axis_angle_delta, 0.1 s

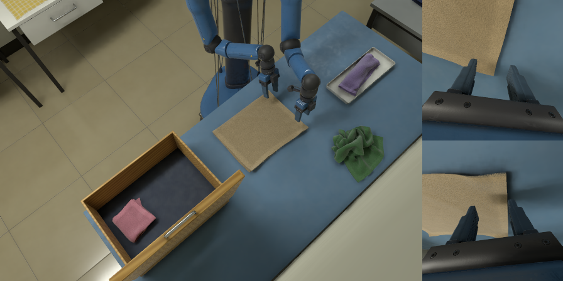R 396 108 888, 38 11 -92, -57 81 -14, 54. L 549 235 889, 17 -5 -98, -56 81 -14, 55. Base. Camera 1371 -176 2425, -44 -2 -90, 9 99 -7

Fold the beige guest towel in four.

right position: -0.1 -0.2 0.1; rotation: 0.88 -0.47 0.05 0.2
left position: -0.1 -0.2 0.1; rotation: 0.71 -0.71 0.01 0.2
base: 0.1 0.6 -0.7
